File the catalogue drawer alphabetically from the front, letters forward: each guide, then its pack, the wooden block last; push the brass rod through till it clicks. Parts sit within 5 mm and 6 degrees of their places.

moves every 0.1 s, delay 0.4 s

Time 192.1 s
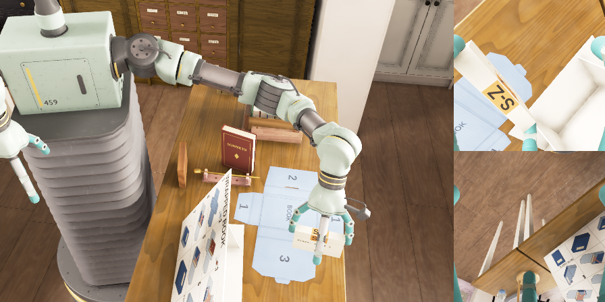C547 R382690411500600500599500511142t500418647i571541647m429541647e315650404 L551730391488590458475456414135t500574647i566462646m434463646e528689480

B464504497
Lm518503503 B456505497
Li482503503 B450506496
Lm519503504 B444507495
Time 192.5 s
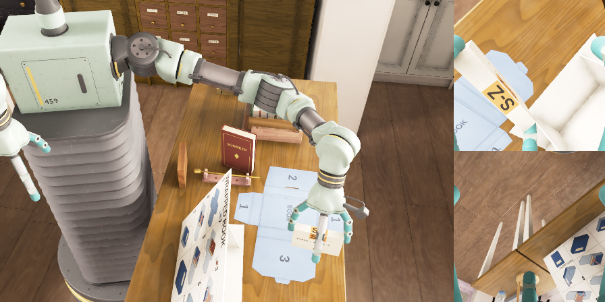C547 R382691416500600501599500511142t500418647i571541647m429541647e314650412 L551730395488590458475456414135t500574647i566462646m434463646e528689486

B439507494
Li481504504 B435508494
Lm520503503 B432509494
L499498502i480504504 B430509494
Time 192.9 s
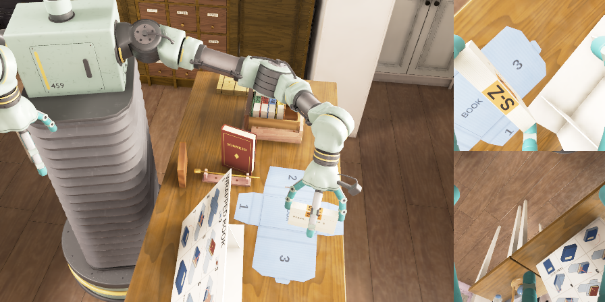C547 R381690437500600500600500510142t500418647i571541647m429541647e313650434 L550730414487590458473456414135t500574647i566462646m434463646e528689506

B429508494
Li479504503m520502503 B430508494
Lm521502503 B431508494
B433508494
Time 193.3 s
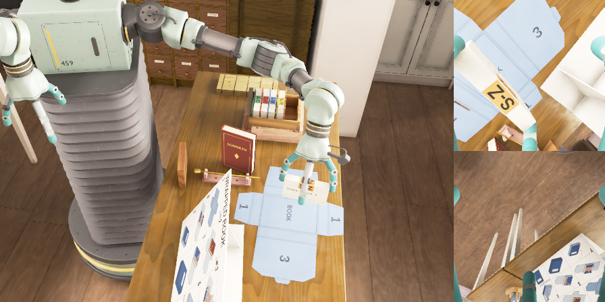C547 R380690465500600500600500508142t500418647i571541647m429541647e313650464 L548730439486590458472456415135t500574647i566462646m434463646e529689532

Li478504503 B437508494
B442508495
Lm522503503 B448507496
Li477505503 B454505496
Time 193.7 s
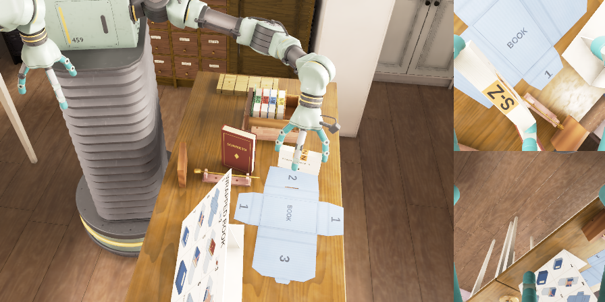C547 R379690495500600500600500506142t500418647i571541647m429541647e312650495 L547730467486590458470456415135t500574647i566462646m434463646e529689559

B462504496
Lm523503503 B469504497
B478503498
Li476504503 B486501499
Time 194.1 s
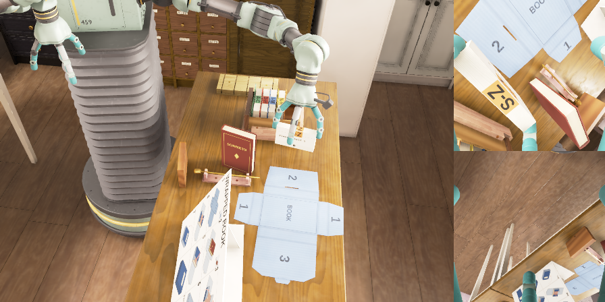C547 R380690520500600500600500505142t500418647i571541647m429541647e312650519 L548730489485590458469456416135t500574647i566462646m434463646e530689580

Lm524503502
hold
hold
Li475504503m525503503
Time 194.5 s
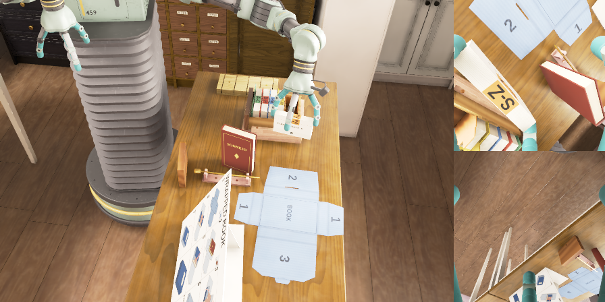C547 R380690532500600500600500504142t500418647i571541647m429541647e312650530 L547730500485590459468456416134t500574647i566463646m434463646e530689589

hold
hold
Li474504503
Lm526503503
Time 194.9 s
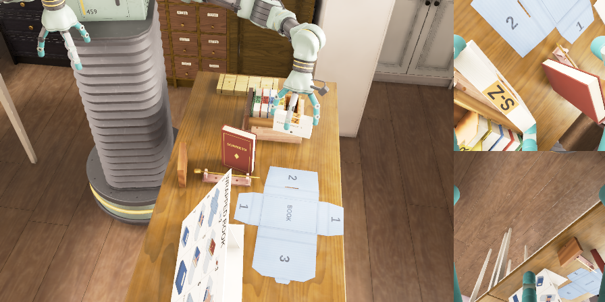C547 R380691532500600501600500504142t500418647i571541647m429541647e312650530 L547730499485590459468456416134t500574647i566463646m434463646e530689589

hold
hold
Li473505503m527504504
hold
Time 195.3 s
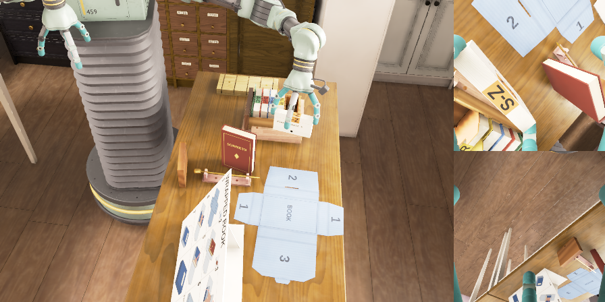C547 R380690533500600500600500504142t500418647i571541647m429541647e312650531 L547730500485590459468456416134t500574647i566463646m434462646e531689590

L499496502500501500500
L499489503500504500500i473504503m528504504
L499480505500508500500i472504503
L499470513500516500500
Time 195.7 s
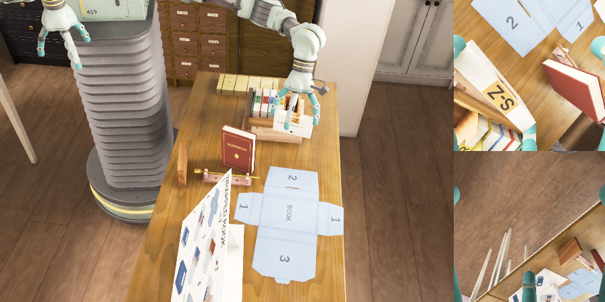C547 R380690532500600500600500504142t500418647i571541647m429541647e312650531 L547730500485590459468456416134t500574647i566463646m434462646e531689590

L500465523500523499500m529505503
L501468533500529499500
L501476539501533499500i471505503
L501485542501534500500m530505503
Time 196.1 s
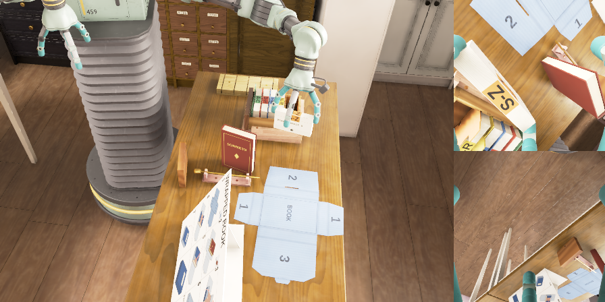C547 R380690533500600500600500504142t500418647i571541647m429541647e312650531 L547726501482590460463456418134t500574647i566463646m434462646e531686589

L501491542501535500500
L501496542500535500500m530506503
L500499542500535499500i470504503
L500504543500534499500m531506503
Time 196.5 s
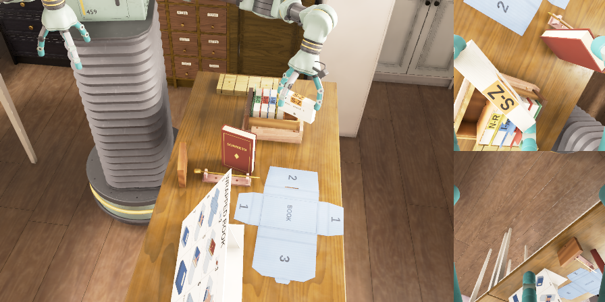C547 R380690533500600500600500504142t500418647i571541647m429541647e312650531 L548716512470590469436457436134t500574647i566463646m434462646e532679592

L500510542500534499500
L500519540500533500500
L500527534500531500500i469505503
L499529524501524500500
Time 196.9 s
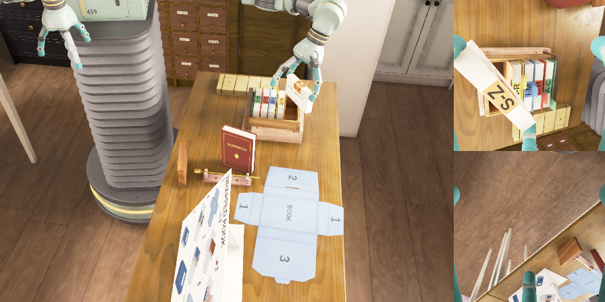C547 R380690532500600500600500504142t500418647i571541647m429541647e312650531 L548716527460590485415457468134t500574647i566463646m434462646e534676596

L499526513501517499500m532506503
L498516505
L498506502i468505503
hold
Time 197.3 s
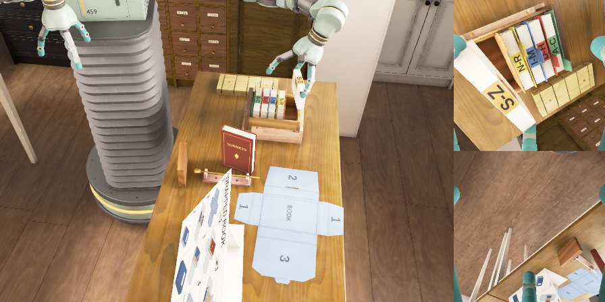C547 R380690533500600500600500504142t500418647i571541647m429541647e312650531 L549723541457590501410457503134t500574647i566463646m434462646e535676600

Lm533507503
Lm533507502
Li467505502
L497500501m533507502
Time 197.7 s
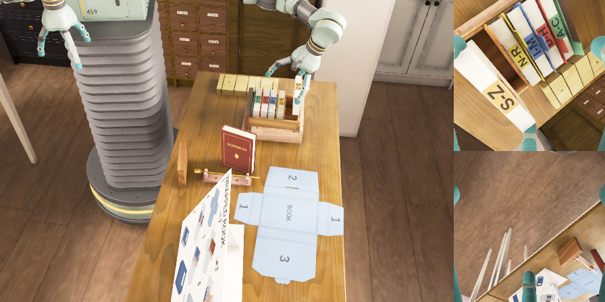C547 R380690532500600500600500504142t500418647i571541647m429541647e312650531 L549729543458591506410458513134t500574647i566463646m434462646e535677599

L493502502499501500500m533507502
L489504502
L487505503i466505503m534506502
L489506503500500499500
L491507502i465505502
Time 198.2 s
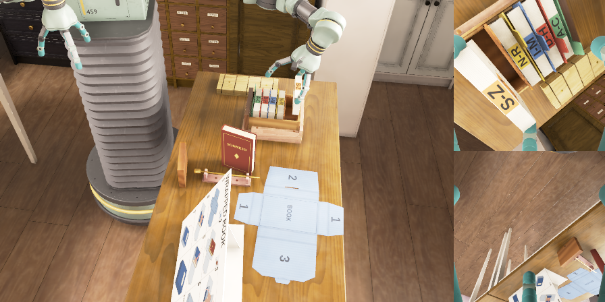C547 R380690533500600500600500504142t500418647i571541647m429541647e312650531 L548730543458591506410458513134t500574647i566463646m435463646e535678600

L494509501
L496511501
L498514502m535505502
L498516501i464505502
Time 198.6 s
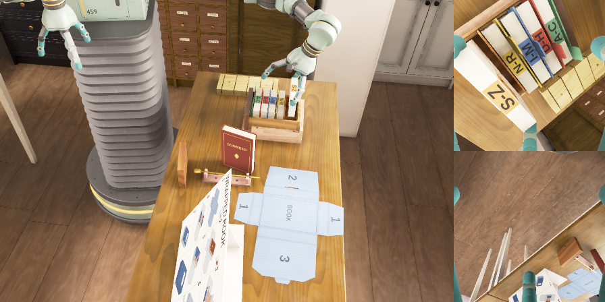C547 R380690533500600500600500504142t500418647i571541647m429541647e312650531 L545732544459591506410458514134t500574647i566463646m435463646e535678603

L497519501
L495520502
L494518502
L495514502i463505502
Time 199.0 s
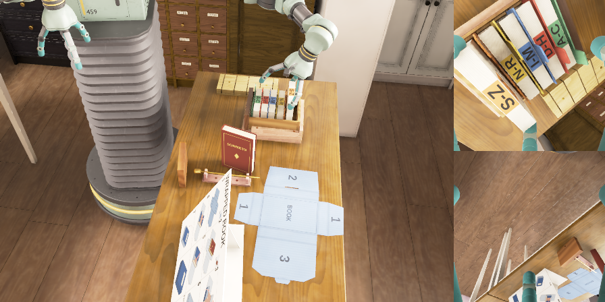C547 R380690533500600500600500504142t500418647i571541647m429541647e312650531 L544737544459591506410458514134t500574647i566463646m435463646e535680603

L497509502m536505502
hold
L498500501
Li462505502
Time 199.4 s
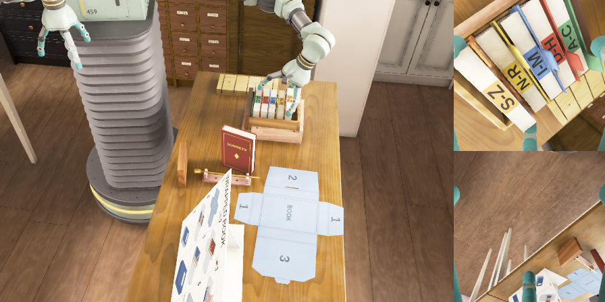C547 R380690533500600500600500504142t500418647i571541647m429541647e312650531 L543745544459591506410458514134t500574647i566463646m435463646e535682603

hold
Lm537504502
hold
Li461506502
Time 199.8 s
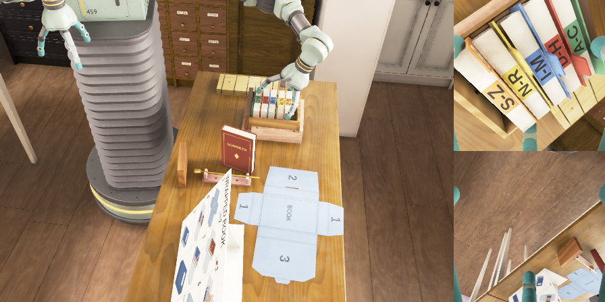C547 R380690533500600500600500504142t500418647i571541647m429541647e312650531 L542747544459591506410458514134t500574647i566462646m435463646e535682603

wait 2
Lt500509499i468501506m530499506
Lt500511498i472498506m526497506
Li474498506m525496506
Li475498505m524497505
Li477499504m522498504
Li479500504m521499504
Li480500504m520499504
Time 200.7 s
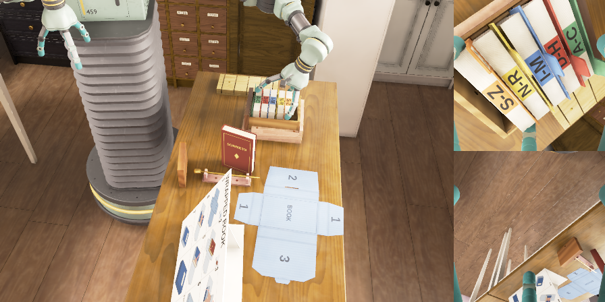C547 R380690533500600500600500504142t500418647i571541647m429541647e312650531 L542746544459591506410459514142t500583646i566460648m433460648e535682603

Li482500503m518499503
Li483500503m517499503
Li485500503m516499503
Li487499503m514499503
Li488499502m513499502
Li489499502m511499502
Li491500502m510499502
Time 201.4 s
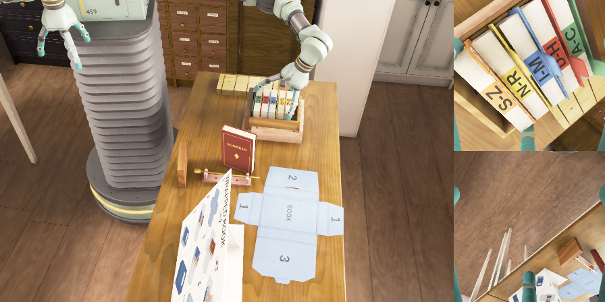C547 R380690533500600500600500504142t500418647i571541647m429541647e312650530 L542746544459591506410459514142t500585645i567458648m433457647e535682603

Li492500502m508499502
Li493500502m507499502
Li495500501m506499501
Li496500501m505499501
Li497500501m504500501
Li498500501m502500501
Li499500500m501500500
Li500500499m500499500
Li501500500m499500500
Li502500500m498500500
Li502500500m498501500
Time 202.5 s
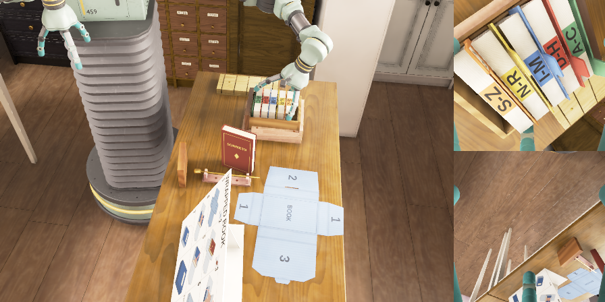C547 R380690533500600500600500504142t500418647i571541647m429541647e312650530 L542746544459591506410459514142t500585645i569457647m432457646e535682603

Li503500499m497501499
Li503500499m497501499
hold
hold
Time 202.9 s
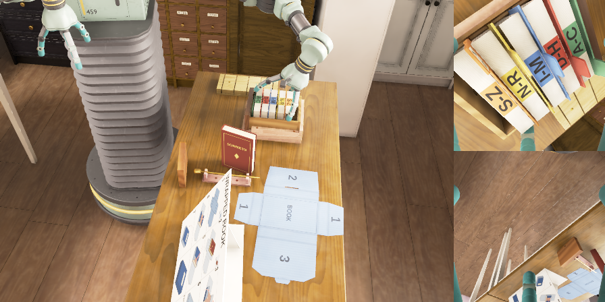C547 R380690533500600500600500504142t500418647i571541647m429541647e312650531 L542747544459591506410458514142t500585645i571457646m429457646e535682603

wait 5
L498490501
L497479500t500502499i502499499m498499499
L492464497t500507495i507497495m493496495
L485454493500499499500
L473451486500498498500
L462456478t500502499
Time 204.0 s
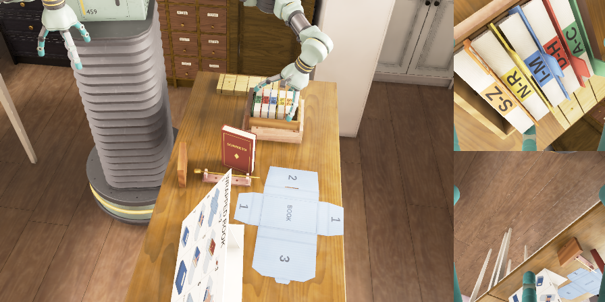C547 R380690533500600500600500504142t500418647i571541647m429541647e312650531 L542745544459591506410458514142t500585645i574457645m427458645e535681603

L451468471500498498500
L445480467500498498500
L442491466500497498500
L442496465499497499500
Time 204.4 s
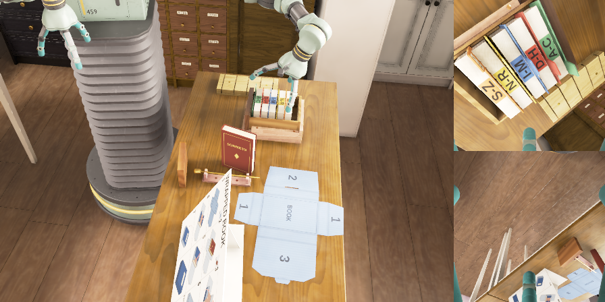C547 R380690533500600500600500504142t500418647i571541647m429541647e312650531 L536730540460592505409460512142t500592640i580454641m420454641e535678603

L442498465499497499500
L441498465499497498500
L441498465500497498500
L441498465499497498500
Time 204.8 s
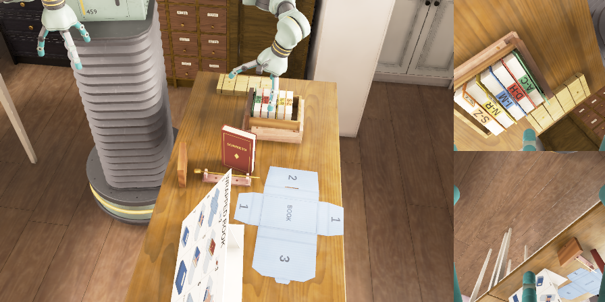C547 R380690532500600500600500504142t500418647i571541647m429541647e312650530 L517724528463593504408462510142t500593640i580454640m420454640e533680594

L441498464499497498500
L441498465499497498500
L442499465500498498500
L442501465500498498500
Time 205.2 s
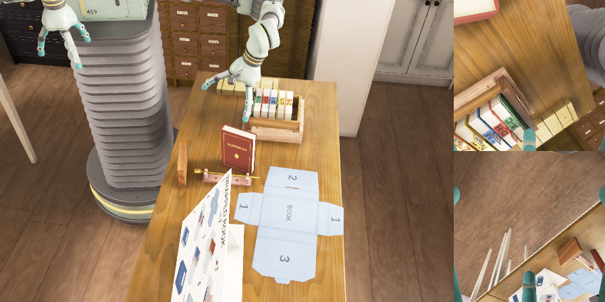C547 R380690533500600500600500504142t500418647i571541647m429541647e312650530 L497724515465593503407465506142t500593640i580454640m420454640e527684580

L443506466500498498500
L445515467499497498500
L452528472499498498500
L461541477499498498500
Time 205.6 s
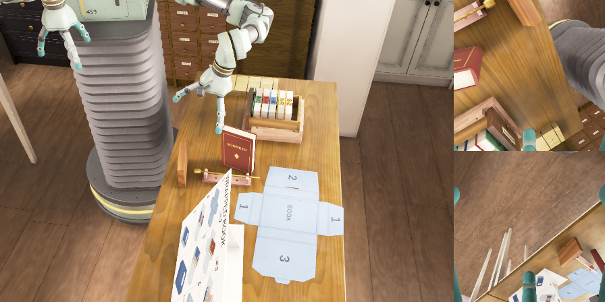C547 R380690533500600500600500504142t500418647i571541647m429541647e312650530 L476724501467594502406467504142t500593640i580454640m420454640e516686563

L475545486
L486541493
L495526499499499500500
hold
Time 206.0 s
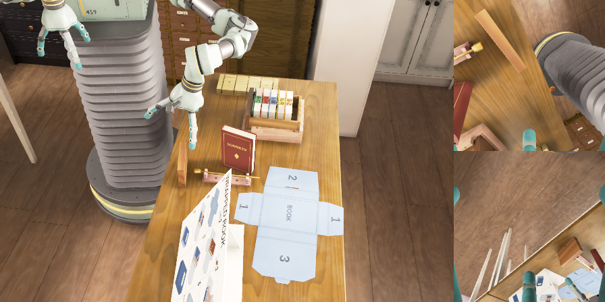C547 R380690533500600500600500504142t500418647i571541647m429541647e313650530 L458731490470595501405470501142t500593640i580454640m420454640e504691551

L500501501
hold
hold
hold
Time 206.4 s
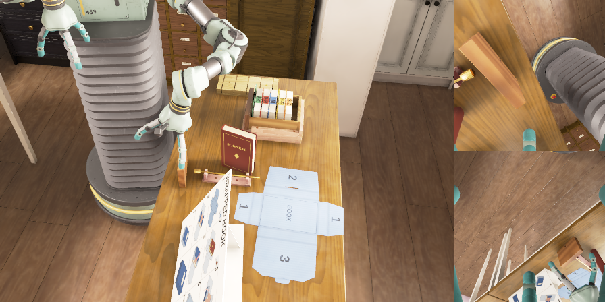C547 R380690533500600500600500504142t500418647i571541647m429541647e313650530 L453744487470595500405470500142t500593640i580454640m420454640e500697550

hold
hold
hold
hold
L500506501
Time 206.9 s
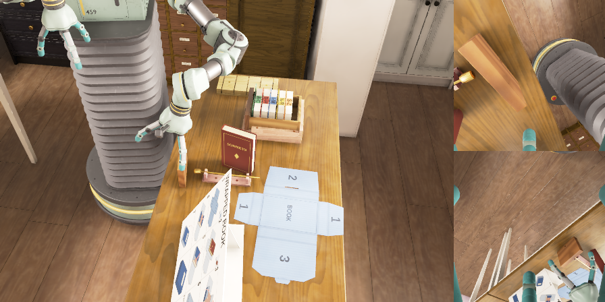C547 R380690533500600500600500504142t500418647i571541647m429541647e312650530 L453745487470595500405470500142t500593640i580454640m420454640e500697550

L500514500
L500520501e493514499
L499519501e492514498
L499515501
L499511501500500500500
hold
L499502502
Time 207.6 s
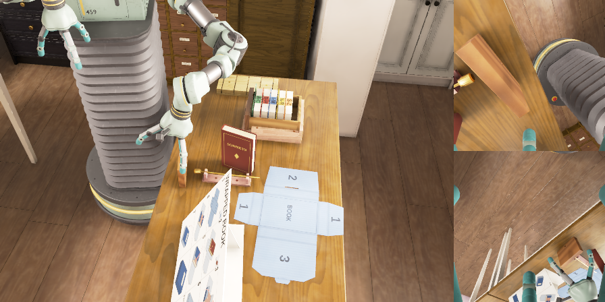C547 R380690533500600500600500504142t500418647i571541647m429541647e312650530 L453750486470595500405470500142t500593640i580454640m420454640e499701551

L499499501
Lt500494504i496502503m504502503
Lt500487506i489506506m511506506
Lt500488506m511506506
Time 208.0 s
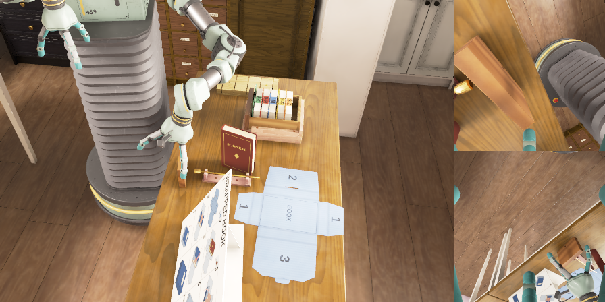C547 R380690533500600500600500504142t500418647i571541647m429541647e313650530 L453754486470595500405470500142t500593640i580454640m420454640e499703551

Lt500491503i491505504m510506504
Li492504502m507504502
Lt500497500i494503501m505503500
Lt500497500i499500500m500499500
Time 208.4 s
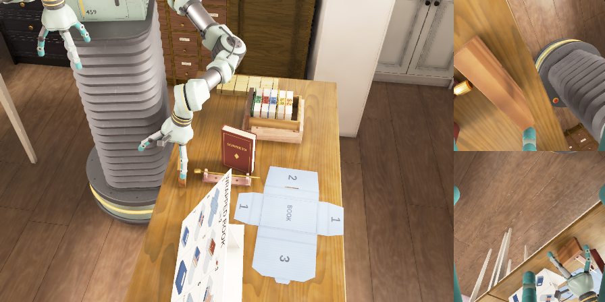C547 R380690533500600500600500504142t500418647i571541647m429541647e313650530 L453754486470595500405470500142t500584645i574457644m426457644e499703551

Lt500504499i494503502m505502502
Lt500498502i484509505m516509505
Lt500489504i474515505m527515505
Lt500484504i469516504m531516504
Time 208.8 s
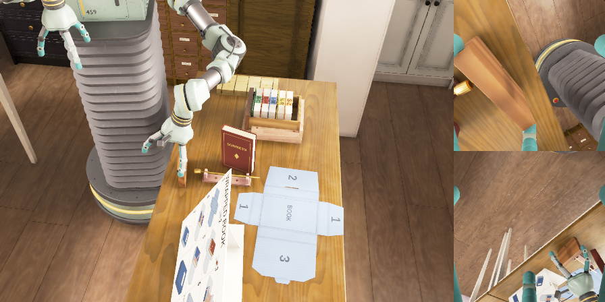C547 R380690533500600500600500504142t500418647i571541647m429541647e313650530 L453754486470595500405470500139t500577647i568462646m432462646e499703551

Lt500486503i467514503m533514503
Lt500492501i468510502
Lt500498500i470507502m530507502
Lt500503500i473504503m527505503
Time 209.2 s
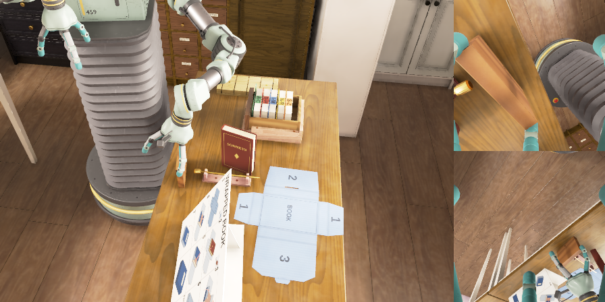C547 R380690533500600500600500504142t500418647i571541647m429541647e313650530 L453754486470595500405470500129t500571649i566469648m434468648e499703551

Lt500520495i502493498m499494498
Lt500513496i502491498m499493498
Li501491498m500492498
Li498493499m502493499
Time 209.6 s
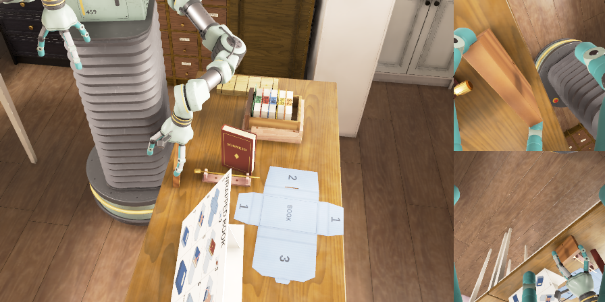C547 R380690533500600500600500504142t500418647i571541647m429541647e313650530 L453754486470595500405470500119t500561651i565474648m434473648e499703551

Li496493499m504493499
Li495494500m505494500
Li495496500m505496500
Li494499501m506499502
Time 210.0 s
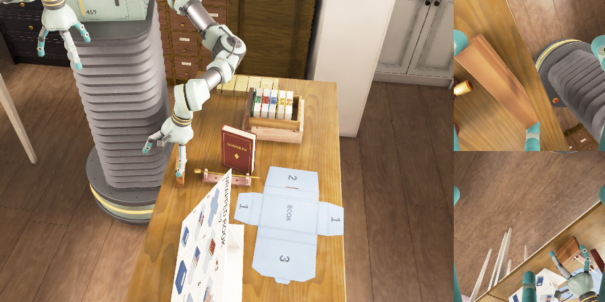C547 R380690533500600500600500504142t500418647i571541647m429541647e313650530 L453754486470595500405470500136t500575647i568465646m432465646e499703551

Li494501502m506501502
Li493502502m507502502
Li493503502m507503502
Li492504503m508504503
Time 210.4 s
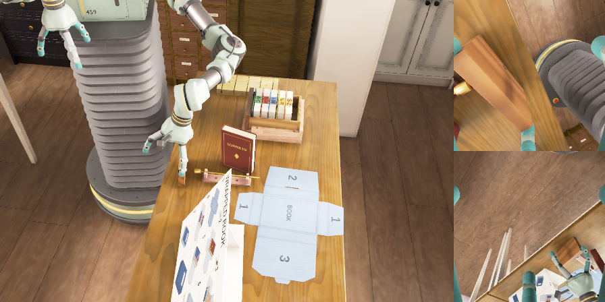C547 R380690533500600500600500504142t500418647i571541647m429541647e312650530 L453754486470595500405470500139t500575647i567458644m433458644e499703551

Li491505503m508504503
Li491505503m508504503
Li490504503m509504503
Li490504503
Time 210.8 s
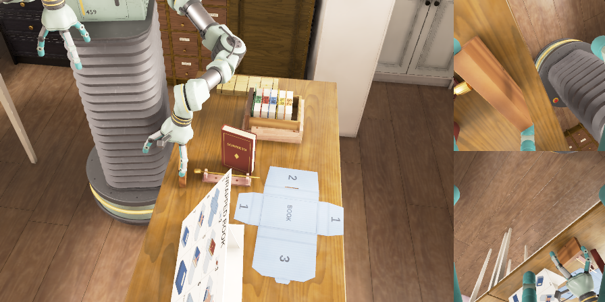C547 R380690533500600500600500504142t500418647i571541647m429541647e312650530 L453754486470595500405470500138t500575647i567459645m433459645e499703551

Li489504503
Lm510502503
Li488503503
Lm511502503
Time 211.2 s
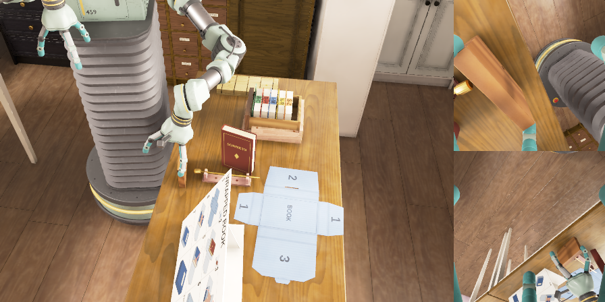C547 R380690533500600500600500504142t500418647i571541647m429541647e312650530 L453754486470595500405470500136t500575647i567462646m434462646e499703551

hold
L499495502i487502502m512502502
L499487502
L499473501i487502503m513502502
L499458501i486502503
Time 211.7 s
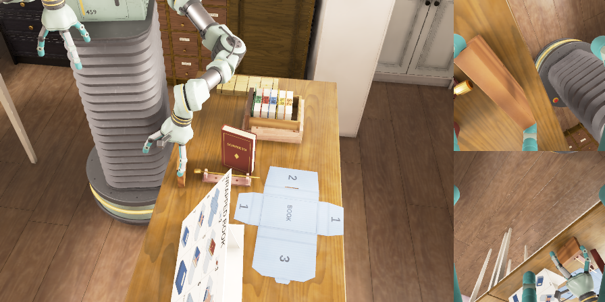C547 R380690533500600500600500504142t500418647i571541647m429541647e312650530 L453754486470595500405470500135t500574647i566463646m433463646e499703551

L499446501m514503503
L499438502
L503434504i485502503m515502503
L509433507500501499500e503462494
